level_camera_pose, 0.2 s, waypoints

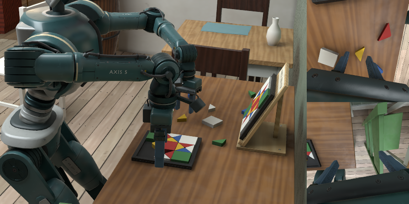R 32 598 1043, 0 100 0, -9 0 -100, 110. L 130 763 1638, 1 100 -1, -83 1 56, 47. Base. Camera 818, 1 41 91, 100 -2 0
R508649511500600500491500400110 L532691659501600499417501556047 B500500500

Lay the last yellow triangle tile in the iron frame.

L533693661501600500417501556047
